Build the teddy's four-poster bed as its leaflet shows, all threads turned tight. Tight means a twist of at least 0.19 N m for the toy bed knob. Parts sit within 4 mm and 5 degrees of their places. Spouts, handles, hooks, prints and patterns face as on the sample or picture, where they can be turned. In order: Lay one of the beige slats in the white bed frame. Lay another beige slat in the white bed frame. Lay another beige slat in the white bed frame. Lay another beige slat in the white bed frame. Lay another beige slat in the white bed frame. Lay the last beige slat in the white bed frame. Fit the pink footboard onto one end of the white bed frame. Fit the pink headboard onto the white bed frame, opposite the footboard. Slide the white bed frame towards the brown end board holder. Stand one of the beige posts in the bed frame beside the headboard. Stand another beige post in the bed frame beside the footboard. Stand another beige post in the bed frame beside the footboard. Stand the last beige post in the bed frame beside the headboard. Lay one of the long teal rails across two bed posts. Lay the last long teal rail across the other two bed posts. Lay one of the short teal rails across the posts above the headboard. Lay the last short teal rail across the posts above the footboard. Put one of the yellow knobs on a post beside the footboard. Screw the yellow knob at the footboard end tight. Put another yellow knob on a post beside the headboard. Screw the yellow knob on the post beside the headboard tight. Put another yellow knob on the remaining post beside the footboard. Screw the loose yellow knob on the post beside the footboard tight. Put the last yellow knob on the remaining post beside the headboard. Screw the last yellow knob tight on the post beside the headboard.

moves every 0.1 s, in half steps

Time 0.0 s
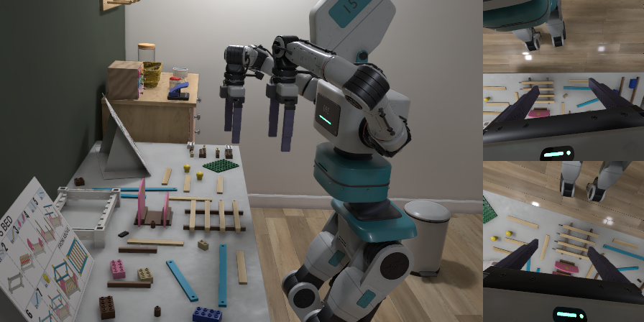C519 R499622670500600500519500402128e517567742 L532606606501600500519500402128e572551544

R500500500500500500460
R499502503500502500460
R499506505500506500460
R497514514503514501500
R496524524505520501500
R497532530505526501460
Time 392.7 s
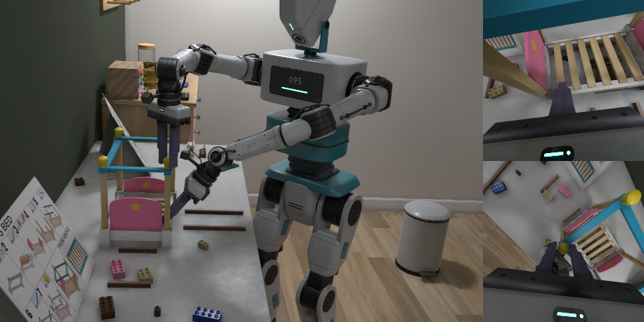C519 R455624599500600500420500560035e469560673 L450675611439579496494500600000e558588601

R500500500500388500500
R500500500499388498500
R500500500499388498500
R500500500500390500500
R500498500500390500500
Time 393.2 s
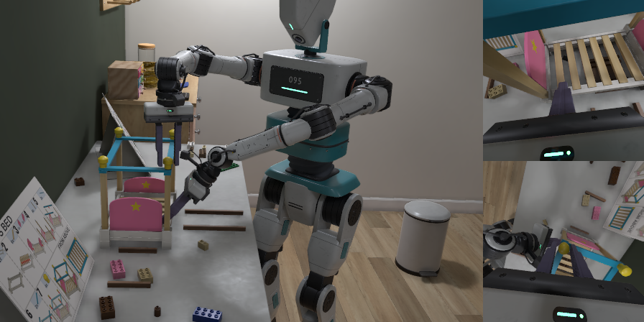C519 R455624599500600500408500461035e469561673 L450675611439579496494500600000e558588601

R500498500500388500500
R500500500500388500500
R500500500500388500500
R500500500500388500500
R500500500500388500500
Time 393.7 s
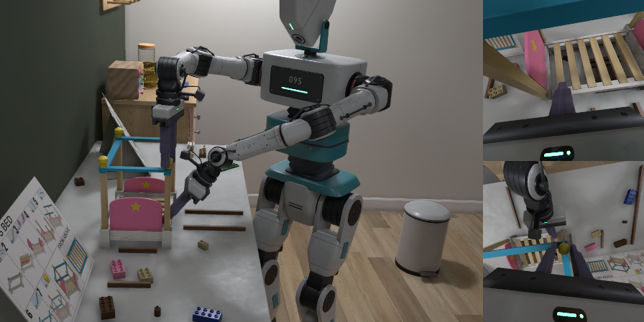C519 R455624599500600500488500401035e468562673 L450675611439579496494500600000e558588601

R500500500500388500500
R500500500500388500500
R500500500500390500500
R500500500500390500500
R500500500500388500500
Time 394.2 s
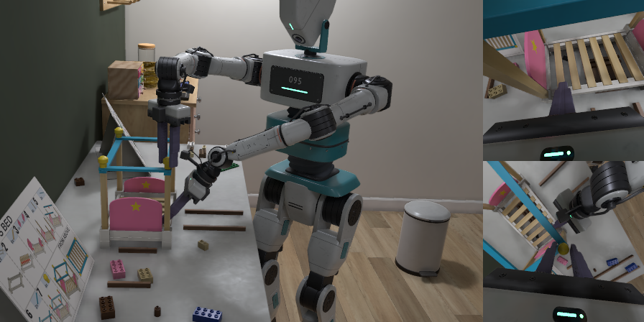C519 R455624599500600500579500439035e468563673 L450675611439579496494500600000e558588601

R500500500500412500500
R500498500500458500500
hold
R500500500
R500500500500500500465
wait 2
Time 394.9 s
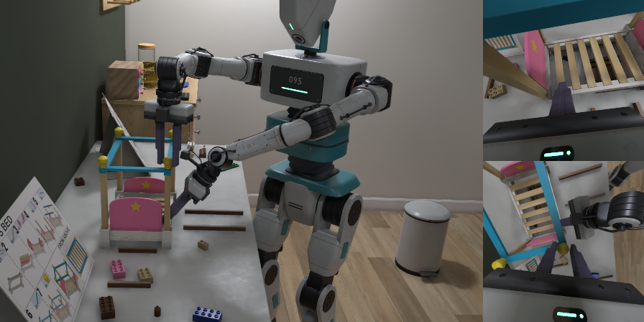C519 R455624599500600500594500465035e468564673 L450675611439579496494500600000e558588601

hold
hold
hold
R500500500500526500500e503492501
R500500500500570500500
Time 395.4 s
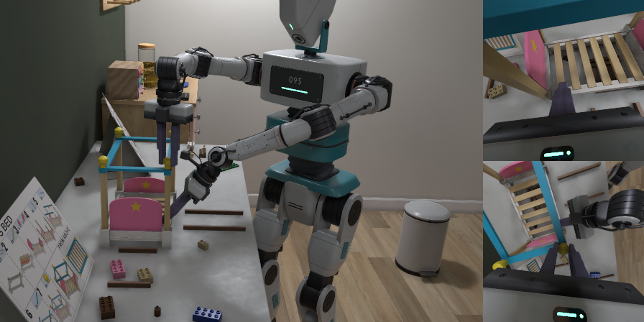C519 R455624599500600500591500458026e468563673 L450675611439579496494500600000e558588601

R500500500500600500500
R500500500500610500500
R498500501500612500500
R498500501502612499500
R498500501502612499500
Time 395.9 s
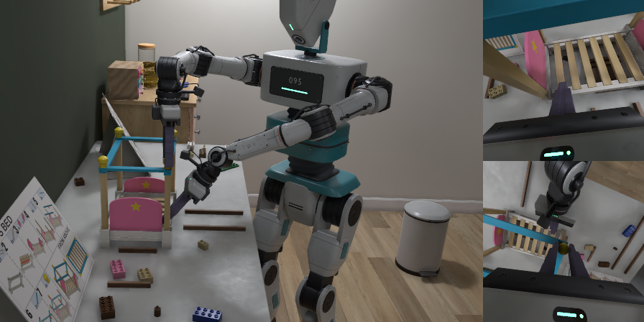C519 R455624599500600499514499401026e468562673 L450675611439579496494500600000e558588601

R501500502501612502500
R501500502501612502500
R499500503502612499500
R500500500502612499500
R501500502502612499500
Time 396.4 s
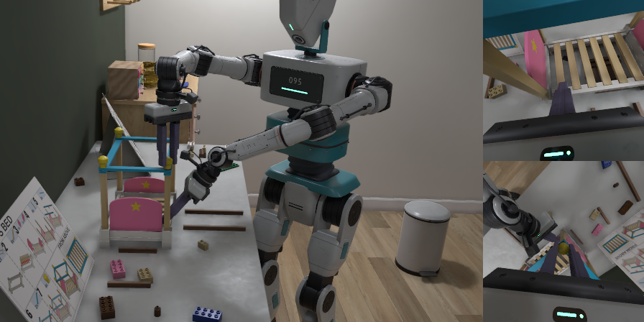C519 R455624599500600500421500438026e469562673 L450675611439579496494500600000e558588601

R501500502502612499500
R501500502502610499500
R501500502500610500500
R503502501500612500500e501490502
R501502502502612499500
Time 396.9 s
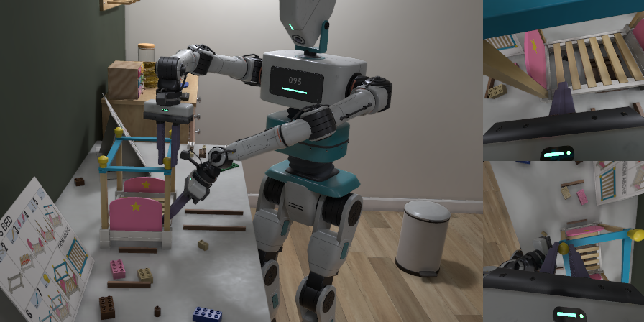C519 R455624599500600500404500527026e469560673 L450675611439579496494500600000e558588601

R501500502502612499500
R503502501500612500500
R503502501500612500500
R502502499499612498500
R500502500500612500500
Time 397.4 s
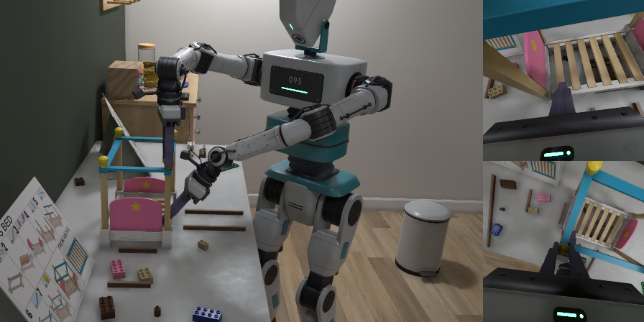C519 R455624600500600500486500599026e469559673 L450675611439579496494500600000e558588601

R502502499500612500500
R502502499500612500500
R502502499500610500500
R501502497500610500500
R501502497500612500500
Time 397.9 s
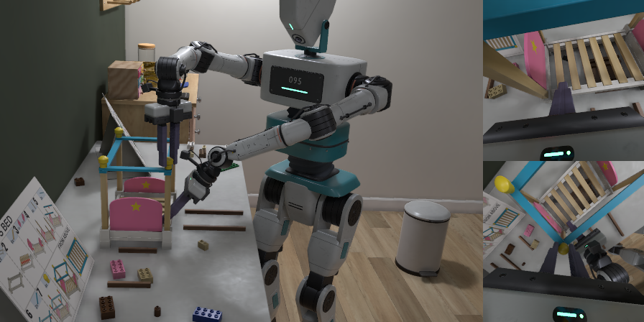C519 R455624600500600500578500562026e470558673 L450675611439579496494500600000e558588601

R499502498500612500500e506490499
R500502500500586500500
R500502500500542500500
R499502498500512500500
hold
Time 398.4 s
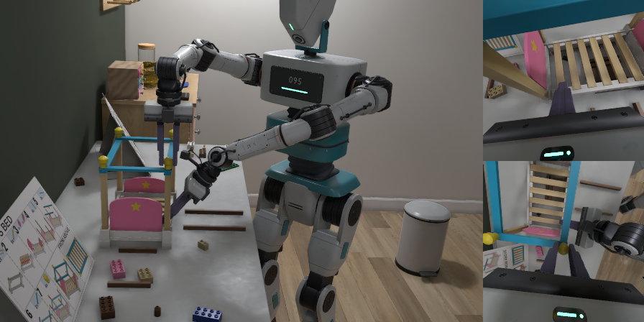C519 R455624600500600500600500506026e471557673 L450675611439579496494500600000e558588601

hold
R500502500500500500510
R500502500500500500509
hold
hold
hold
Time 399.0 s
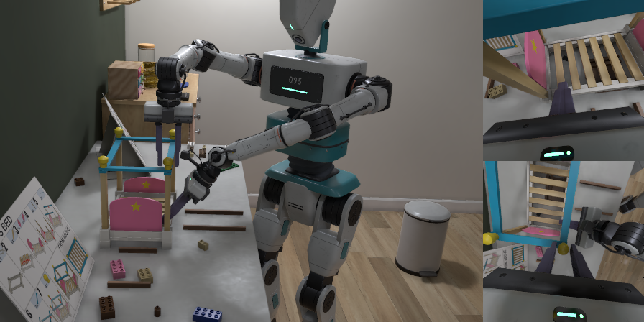C519 R455624599500600500600500506035e471557673 L450675611439579496494500600000e558588601

hold
R498498501500474500500
R498498501500430500500
R500500500500400500500
R502500499500390500500
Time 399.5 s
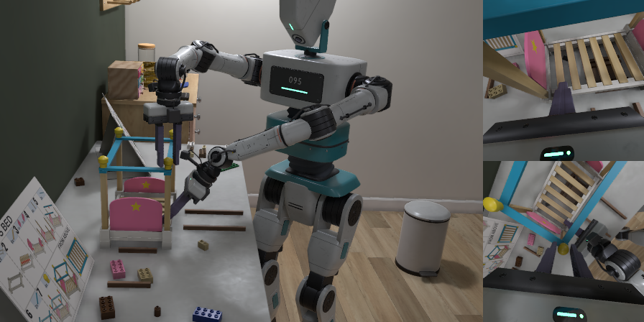C519 R455624600500600500582500557035e470558673 L450675611439579496494500600000e558588601

R500500500500388500500
R500498500498388501500
R500500500498388501500
R500500500500388500500
R500500500502388499500
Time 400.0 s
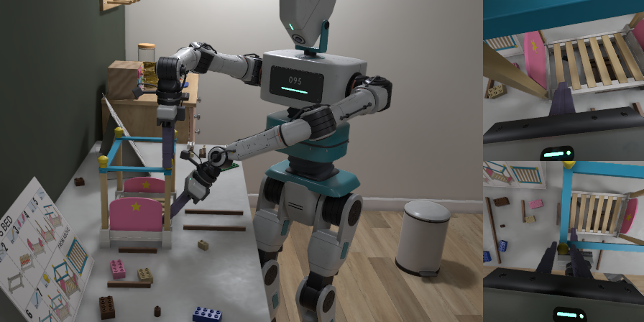C519 R455624600500600500492500600035e469559673 L450675611439579496494500600000e558588601

R499500498500388500500
R500500500500388500500
R500500500500388500500
R502500499500388500500
R500500500500388500500
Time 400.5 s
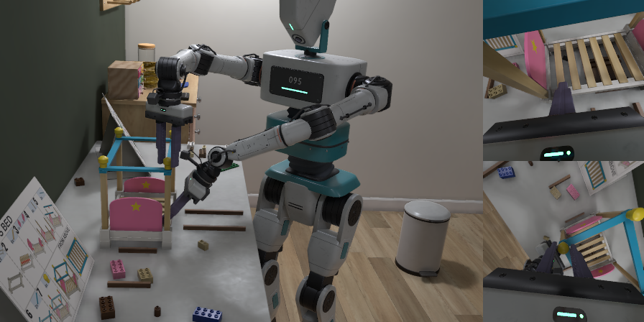C519 R455624599500600500409500542035e469561673 L450675611439579496494500600000e558588601

R500500500499390498500
R500500500499390498500
R500500500500388500500
R500500500500388500500
R500500500500388500500
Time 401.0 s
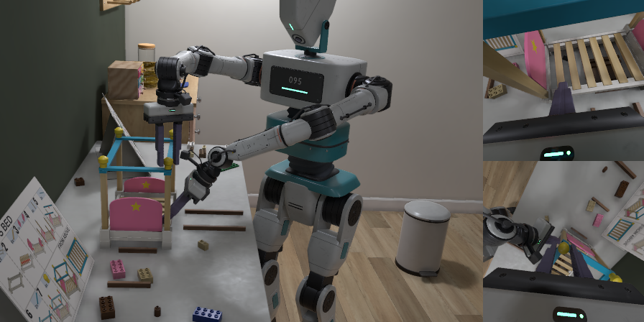C519 R455624599500600500418500443035e469562673 L450675611439579496494500600000e558588601

R500500500500388500500
R500500500500388500500
R498500501500388500500
R500500500500388500500
R500500500500388500500
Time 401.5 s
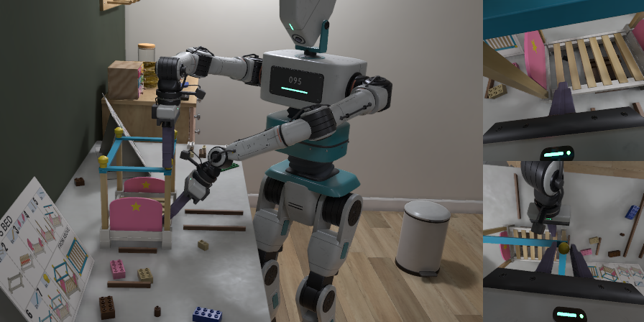C519 R455624599500600500509500400035e468563673 L450675611439579496494500600000e558588601

R500500500500390500500
R500500500500390500500e500496500
R500500500500388500500
R500498500500388500500
R500500500500414500500
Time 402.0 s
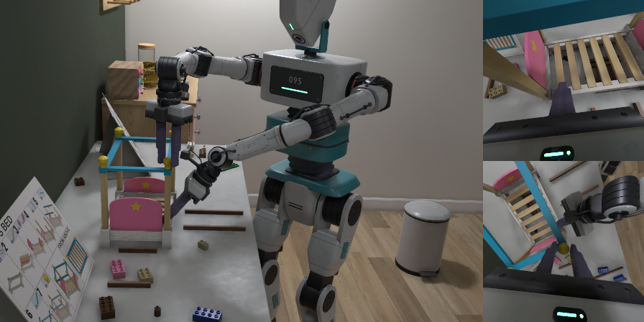C519 R455624599500600500589500455035e468563673 L450675611439579496494500600000e558588601

R500500500500458500500
hold
hold
R500500500500500500465
hold
hold
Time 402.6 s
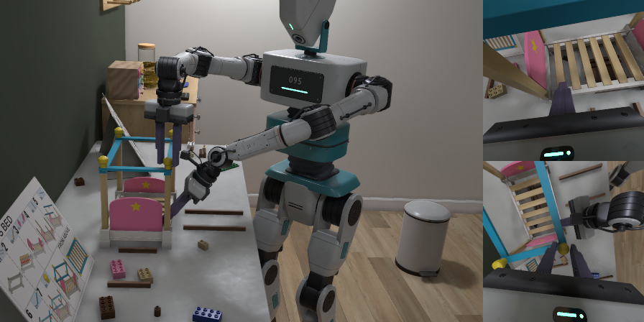C519 R455624599500600500594500465027e468563673 L450675611439579496494500600000e558588601

hold
hold
hold
R500500500500526500500
R500500500500570500500
R500500500500600500500
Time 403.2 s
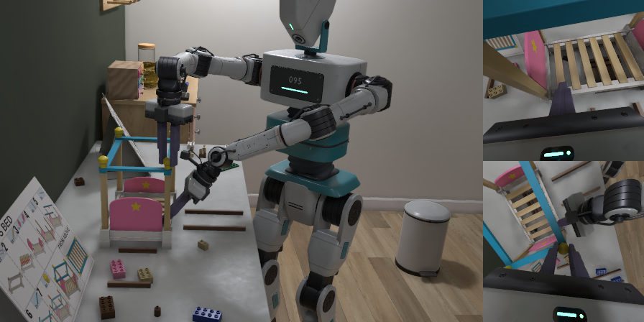C519 R455624599500600500583500444026e468563673 L450675611439579496494500600000e558588601

R500500500500610500500
R500500500500612500500
R498500501500612500500
R498500501500612500500 L501500502
R498500501500612500500 L504500502
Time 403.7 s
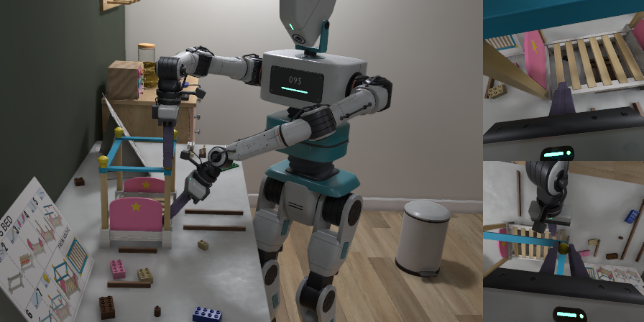C519 R455624599500600500493500400026e468562673 L450675611439579496494500600000e558588601

R498500501500612500500 L504500502
R498500501500612500500 L504502502
R500500500500612500500e503492498 L502504503
R500500500502612499500 L502506503
R500500500502612499500 L501506502
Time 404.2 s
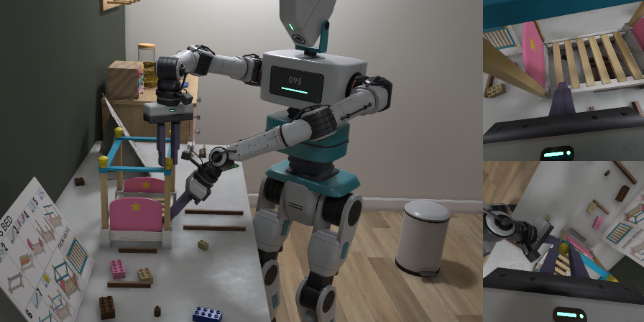C519 R455624599500600500410500456026e469561673 L451675612438579496494500600000e558588601

R501500502500610500500 L501506502
R501500502500610500500
R501500502502612499500
R500500500502612499500
R501500502500612500500
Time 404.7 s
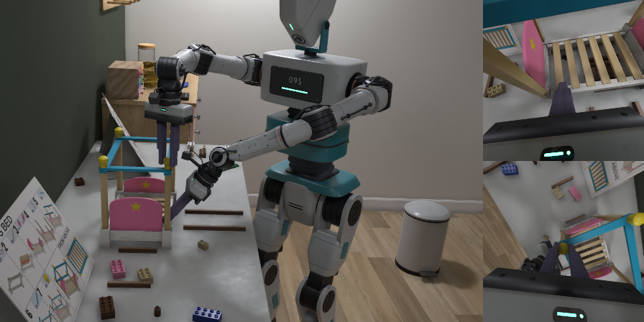C519 R455624599500600500417500555026e469560673 L451675612438579496494500600000e558588601

R501500502500612500500
R500500500502612499500
R500500500502612499500
R502500499500612500500e504490500
R501500502500612500500
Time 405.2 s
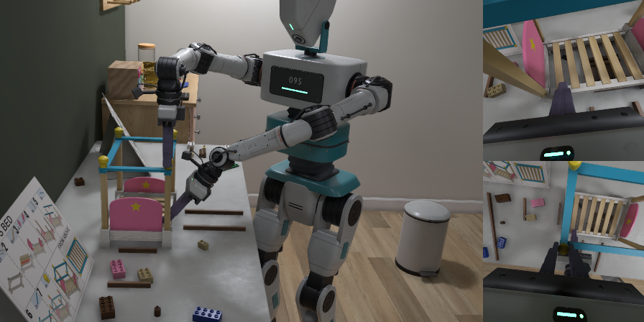C519 R455624599500600500507500600026e469559673 L451675612438579496494500600000e558588601

R502502499500612500500
R502502499502612499500
R502500499500610500500
R500502500500610500500
R500502500499612498500
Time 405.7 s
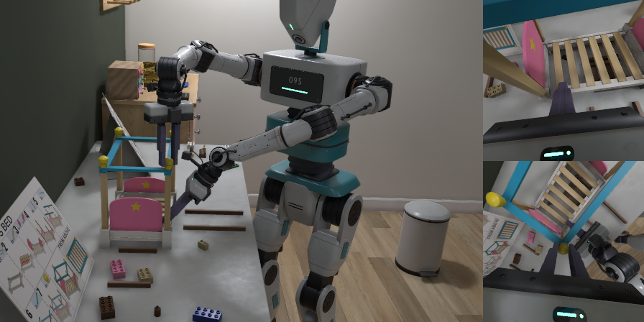C519 R455624600500600500589500545026e470558673 L451675612438579496494500600000e558588601

R500500500500588500500
R499500498500542500500
hold
R500500500500502500500
hold
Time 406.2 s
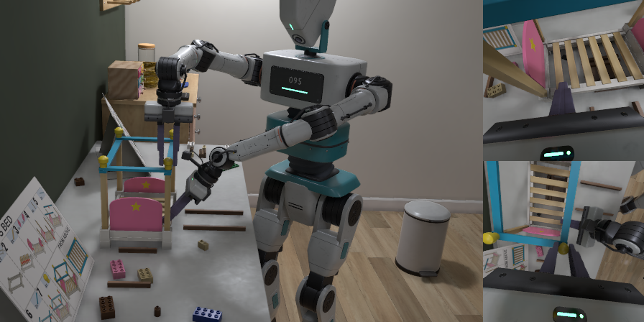C519 R455624600500600500600500506026e470557673 L451675612438579496494500600000e558588601

hold
R500500500500500500510
R499500498500500500509
hold
hold
hold
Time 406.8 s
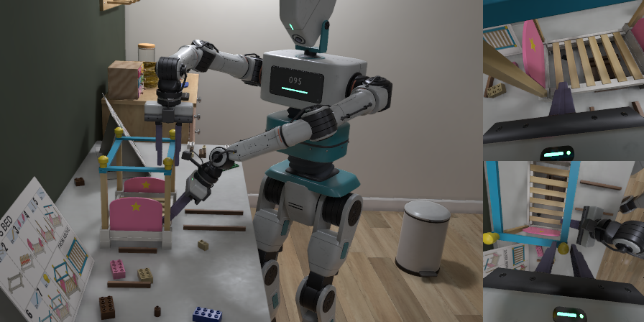C519 R455624599500600500600500506035e470557673 L451675612438579496494500600000e558588601

R498502501
R498502501500474500500
R498500501500430500500
R500500500500400500500
R500500500500390500500
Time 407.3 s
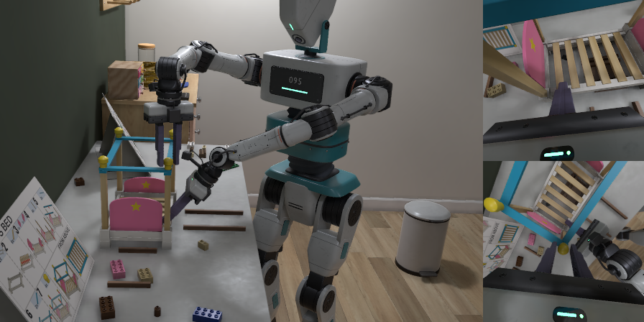C519 R455624600500600500588500548035e470558673 L451675612438579496494500600000e558588601

R500500500500388500500
R499500498500388500500
R500502500500390500500
R500502500500390500500
R500500500500388500500
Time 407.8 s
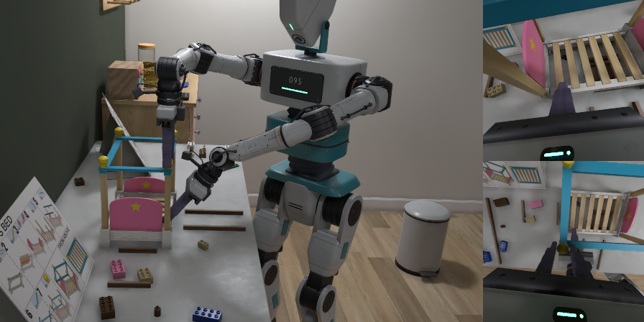C519 R455624600500600500492500600035e469560673 L451675612438579496494500600000e558588601

R499500498500388500500e503500498
R499500498500388500500
R499498498500390500500
R500500500500390500500
R500500500500388500500
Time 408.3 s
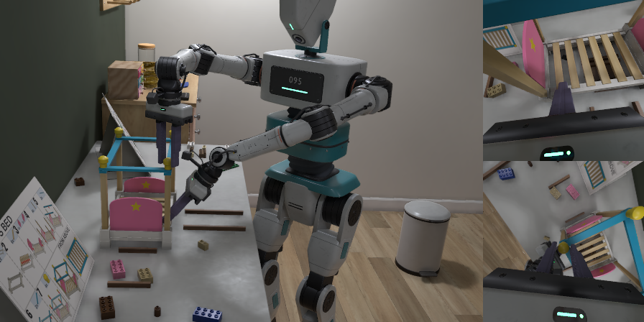C519 R455624599500600500415500553035e469560673 L451675612438579496494500600000e558588601

R498502501500388500500
R500502500500388500500
R500502500500390500500
R500500500499390498500
R499500498499388498500
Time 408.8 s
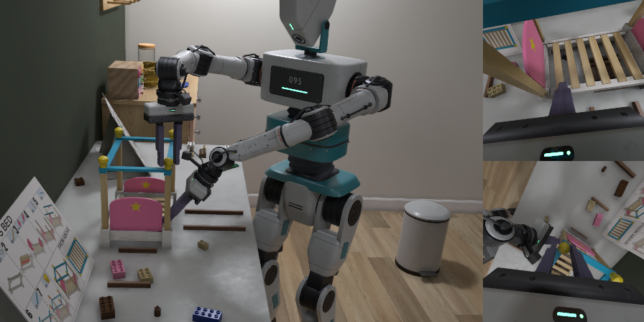C519 R455624600500600500412500453035e469561673 L451675612438579496494500600000e558588601

R497500499500388500500
R500500500500390500500
R500500500500390500500
R498500501500388500500
R500500500500388500500
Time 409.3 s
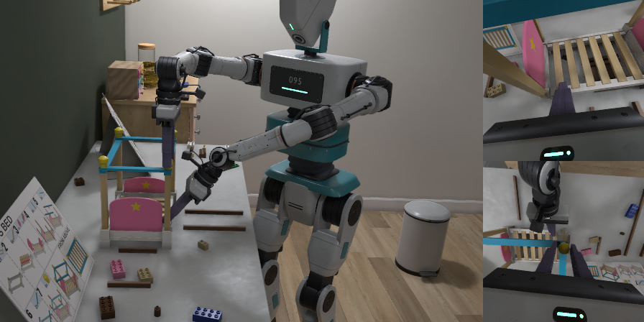C519 R455624600500600500506500400035e468563673 L451675612438579496494500600000e558588601

R500502500500388500500
R500502500500390500500
R500500500500390500500
R497500499500388500500
R497500499500414500500
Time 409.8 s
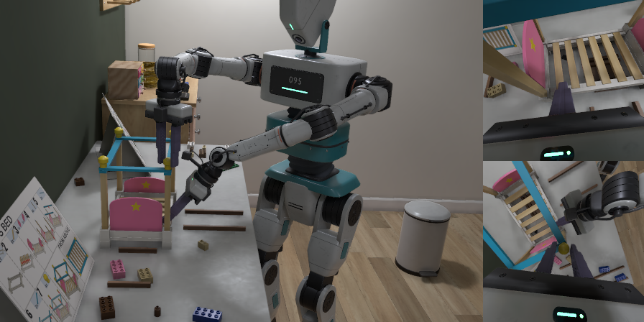C519 R455624600500600500588500453035e468563673 L451675612438579496494500600000e558588601

R500500500500458500500
hold
hold
R499500498500500500465
hold
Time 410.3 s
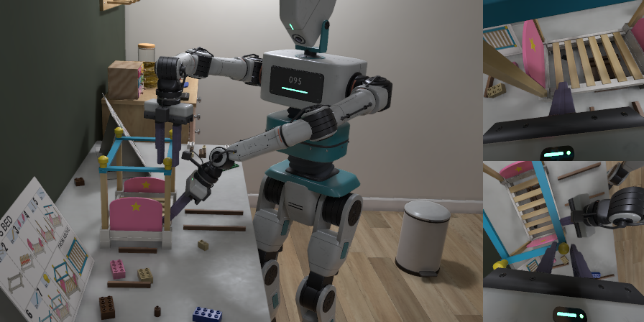C519 R455624599500600500593500463035e468564673 L451675612438579496494500600000e558588601

hold
hold
hold
hold
R500500500500526500500
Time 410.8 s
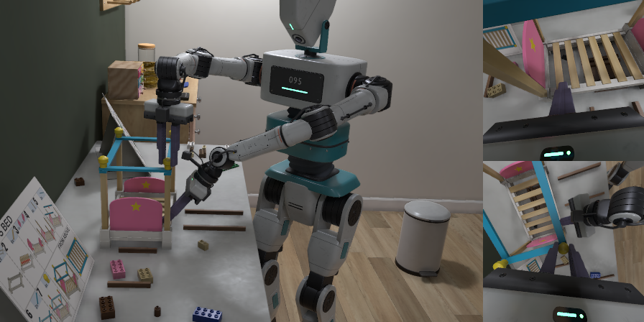C519 R455624599500600500592500461026e468564673 L451675612438579496494500600000e558588601

R500500500500570500500e501492502
R500500500500598500500
R500500500500608500500
R500500500500610500500
R498502501500610500500
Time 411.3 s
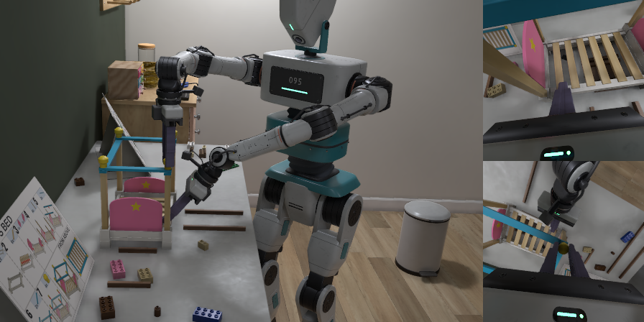C519 R455624599500600500524500403026e468562673 L451675612438579496494500600000e558588600

R498502501500610500500
R498502501500610500500
R498502501502610499500
R498502501502610499500
R500502500500610500500
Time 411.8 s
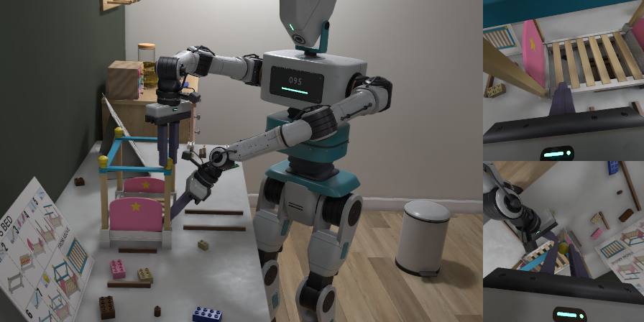C519 R455624599500600500429500430026e469562673 L451675612438579496494500600000e558588601

R500502500500610500500
R500502500502610499500
R500502500502610499500
R500502500500610500500e501490502
R501502502500610500500
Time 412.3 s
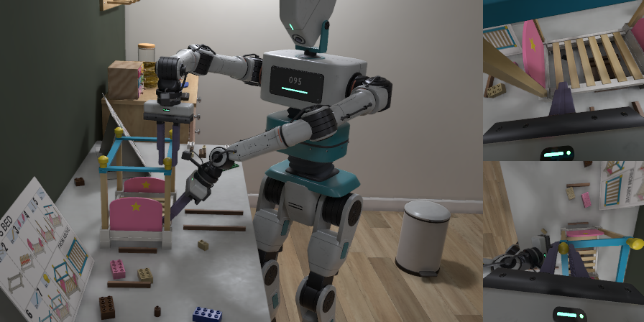C519 R455624599500600500403500525026e469561673 L451675612438579496494500600000e558588601

R501502502502610499500
R500502500502610499500
R500502500500610500500
R500502500500610500500
R500502500500608500500
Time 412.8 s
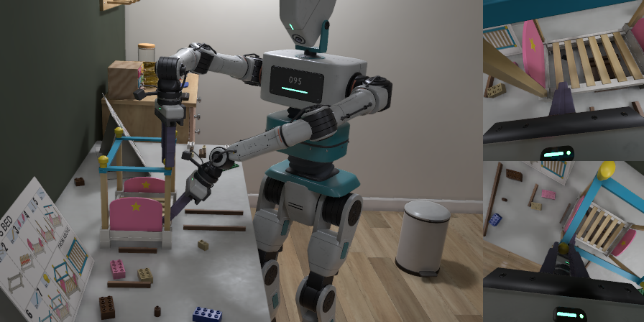C519 R455624600500600500471500596026e469560673 L451675612438579496494500600000e558588601

R500502500500608500500
R500502500500610500500
R500502500500610500500
R500502500500610500500
R501502497500610500500
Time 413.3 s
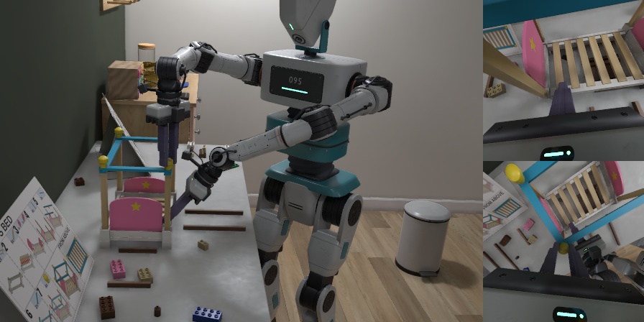C519 R455624600500600500559500581026e469559673 L451675612438579496494500600000e558588601

R501502497500612500500
R499502498500612500500
R500502500500586500500e503490498
R500502500500544500500
hold
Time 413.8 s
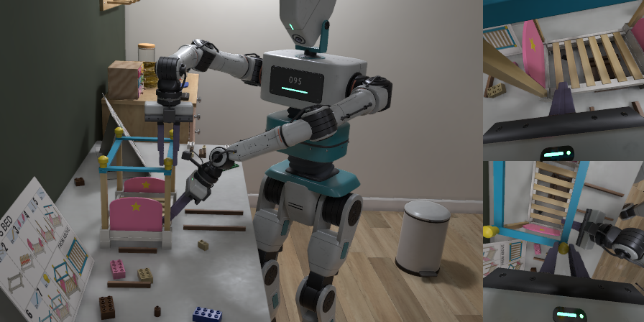C519 R455624600500600500599500515026e470557673 L451675612438579496494500600000e558588601

hold
R499500498
R499498498500504500511
L501504502
L500500500
R500496500500502500500 L500496500
R500498500 L498494501
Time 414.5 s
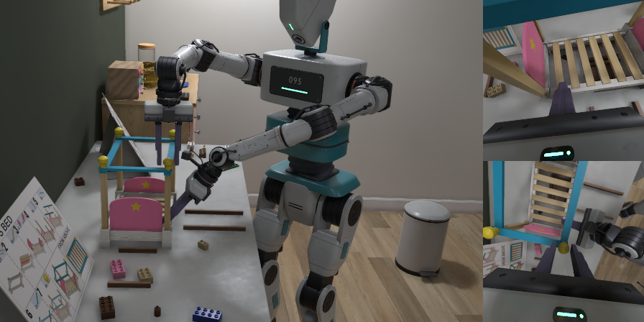C519 R455623599500600500599500514037e471557673 L451675612439579496494500600000e558588601

L498494501
R500502500
hold
hold
R500494500 L503494498
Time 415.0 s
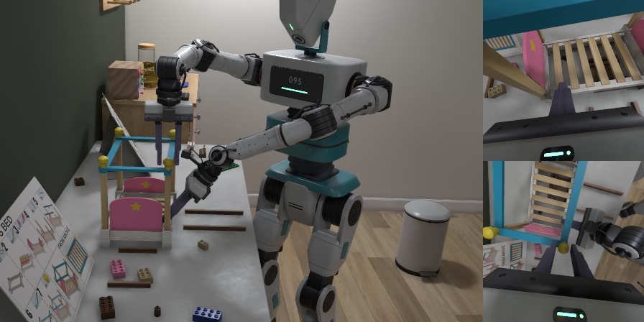C519 R455623599500600500599500514037e471557673 L451675612439579496494500600000e558588601

R500488500 L507488500
R500476500 L514476501
R500466500500500500540 L519468500500500500540
R500452500500500500540 L519466500500500500540e516466483
R502444499500500500540 L515470502500500500540
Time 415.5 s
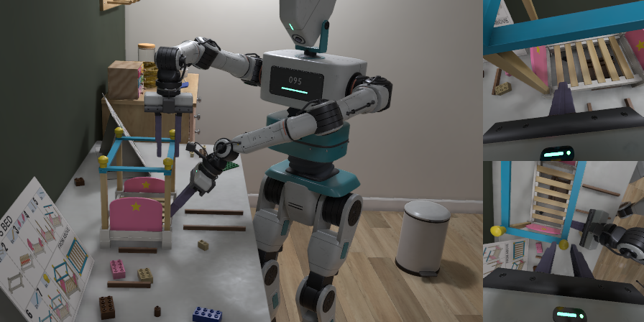C519 R455616599500600500599500514037e473554672 L455668612438579496494500600000e562582597

R500444500500500500540 L511480503500500500540
R500448500500500500540 L507490500500500500540
R500460500500500500522 L503496501502500499540
R501476502 L500500500
R500490500
